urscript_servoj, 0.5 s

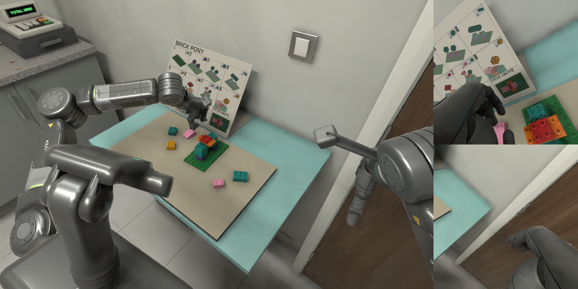R joints 147 65 -79 105 -82 106 -138, 421 -318 295, 0 0 -100, 100 0 0, 96, tips 15 -12 123, 21 106 124, 4 106 125, -13 107 122, -28 104 102. L joints 129 41 -99 96 79 -77 62, 602 180 127, 0 -2 -100, -100 -9 0, 13, tips 17 -27 106, 17 -67 108, 6 -43 74, -10 -41 65, -22 -40 59. Torso joints 145. Base. Camera 58 -241 681, 61 39 -69, 53 -85 -1
servoj([2.5686, 1.1263, -1.3765, 1.8310, -1.4329, 1.8554, -2.4114]) # right
rq_move(0) # right
set_thumb([0.015, -0.012, 0.123]) # right
set_index([0.021, 0.106, 0.124]) # right
set_middle([0.004, 0.106, 0.125]) # right
set_ring([-0.013, 0.107, 0.122]) # right
set_little([-0.028, 0.104, 0.102]) # right
servoj([2.2572, 0.7190, -1.7312, 1.6838, 1.3780, -1.3443, 1.0878]) # left
rq_move(220) # left
set_thumb([0.017, -0.027, 0.106]) # left
set_index([0.017, -0.067, 0.108]) # left
set_middle([0.006, -0.043, 0.074]) # left
set_ring([-0.010, -0.041, 0.065]) # left
set_little([-0.022, -0.040, 0.059]) # left
set_torso([0.145])
set_base([0.000, 0.000, 0.0000])

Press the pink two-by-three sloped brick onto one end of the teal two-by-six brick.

rq_move(33) # left
set_thumb([0.016, 0.010, 0.124]) # left
set_index([0.020, -0.104, 0.125]) # left
set_middle([0.005, -0.095, 0.125]) # left
set_ring([-0.010, -0.040, 0.066]) # left
set_little([-0.021, -0.040, 0.059]) # left
set_base([0.000, 0.000, -0.0002])
